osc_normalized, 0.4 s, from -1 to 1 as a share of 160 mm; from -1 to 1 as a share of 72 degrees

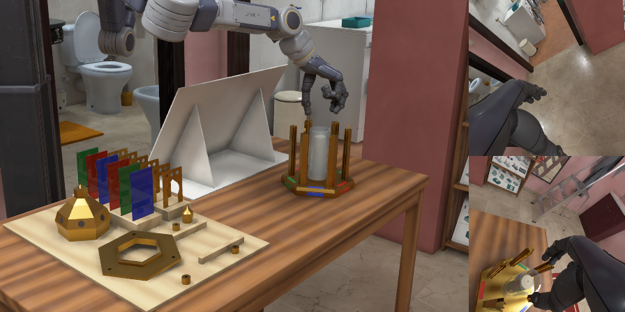R 636 -166 202, 1 -2 -100, 96 26 1, 55, tips 15 12 125, 24 81 126, 7 82 126, -10 40 66, -22 40 59. L 243 549 331, 0 0 -100, -50 -86 0, 96, tips 15 12 123, 21 -106 124, 4 -106 125, -13 -107 122, -28 -104 102. Base. Camera 336 -1516 553, 6 94 -33, 100 -6 1

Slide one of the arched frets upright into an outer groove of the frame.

[-0.063, -0.047, 0.047, 0.006, 0.000, 0.111, 0.29, 0.001, 0.074, 0.000, 0.000, -0.081, 0.000, 0.000, -0.084, 0.000, 0.000, 0.000, 0.000, 0.000, 0.000, 0.000, 0.000, 0.000, 0.000, 0.000, 0.000, 0.000, -1.00, 0.000, 0.000, 0.000, 0.000, 0.000, 0.000, 0.000, 0.000, 0.000, 0.000, 0.000, 0.000, 0.000, 0.000, 0.000, 0.000, 0.000, 0.000]
